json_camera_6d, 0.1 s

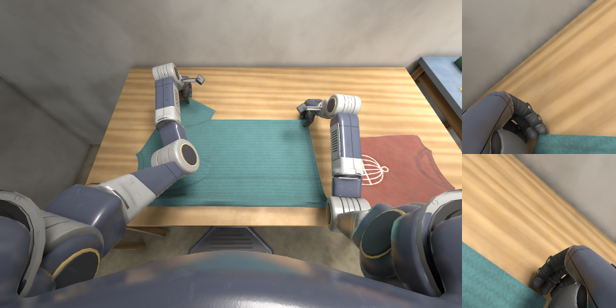R 307 -141 762, 0 47 88, 0 -88 47, 28, tips 15 25 125, 21 69 125, 4 68 126, -13 69 122, -27 71 109. L -191 -253 819, 0 47 88, 0 88 -47, 28, tips 15 -25 125, 21 -68 126, 4 -69 126, -12 -69 121, -28 -71 109. Base. Head 0 62. Camera 1433, 0 -47 -88
{"right": {"position": [0.307, -0.141, 0.762], "rotation": [-1.000, -0.001, -0.001, 0.000, -0.884, 0.467], "gripper": 0.028, "thumb": [0.015, 0.025, 0.125], "index": [0.021, 0.069, 0.125], "middle": [0.004, 0.068, 0.126], "ring": [-0.013, 0.069, 0.122], "little": [-0.027, 0.071, 0.109]}, "left": {"position": [-0.191, -0.253, 0.819], "rotation": [1.000, 0.004, -0.001, -0.004, 0.884, -0.467], "gripper": 0.028, "thumb": [0.015, -0.025, 0.125], "index": [0.021, -0.068, 0.126], "middle": [0.004, -0.069, 0.126], "ring": [-0.012, -0.069, 0.121], "little": [-0.028, -0.071, 0.109]}, "base": [0.000, 0.000, 0.000], "head": [-0.001, 1.080]}

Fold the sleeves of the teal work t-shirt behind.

{"right": {"position": [0.307, -0.139, 0.763], "rotation": [-1.000, 0.000, -0.001, 0.000, -0.884, 0.467], "gripper": 0.028, "thumb": [0.015, 0.025, 0.124], "index": [0.021, 0.069, 0.125], "middle": [0.004, 0.068, 0.126], "ring": [-0.013, 0.069, 0.122], "little": [-0.027, 0.071, 0.109]}, "left": {"position": [-0.192, -0.251, 0.820], "rotation": [1.000, 0.003, -0.001, -0.003, 0.885, -0.465], "gripper": 0.027, "thumb": [0.015, -0.026, 0.125], "index": [0.021, -0.068, 0.126], "middle": [0.004, -0.068, 0.126], "ring": [-0.013, -0.069, 0.121], "little": [-0.028, -0.071, 0.109]}, "base": [0.000, 0.000, 0.000], "head": [-0.001, 1.079]}
